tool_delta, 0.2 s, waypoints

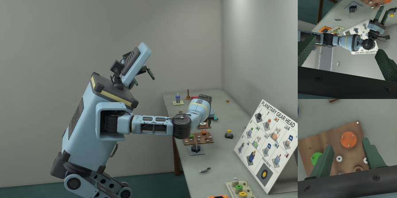R 272 767 1924, 2 88 47, 100 0 -6, 52. L -65 492 2051, 44 62 -65, 87 -12 48, 110. Base. Camera 1645, -2 29 96, 100 8 0

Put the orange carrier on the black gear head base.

R503500531 L500500500
